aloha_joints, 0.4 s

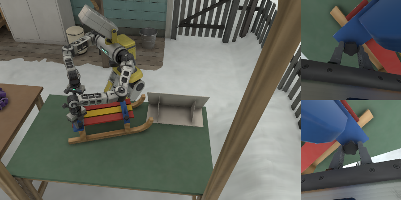R joints 92 -15 -92 59 -87 89 38, 434 142 167, 1 0 -100, 58 -81 1, 34. L joints 75 46 -61 68 73 -102 119, 539 361 164, 0 0 -100, -98 -20 0, 34. Torso joints 333. Base. Camera 824 1370 1318, -47 -55 -69, -77 64 2
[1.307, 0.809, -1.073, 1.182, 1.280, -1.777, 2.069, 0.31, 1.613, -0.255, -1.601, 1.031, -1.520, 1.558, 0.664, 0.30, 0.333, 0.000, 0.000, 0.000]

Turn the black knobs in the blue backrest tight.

[1.336, 0.820, -1.126, 1.179, 1.316, -1.755, 1.167, 0.26, 1.619, -0.259, -1.608, 1.026, -1.511, 1.556, 1.173, 0.44, 0.333, 0.000, 0.000, 0.000]
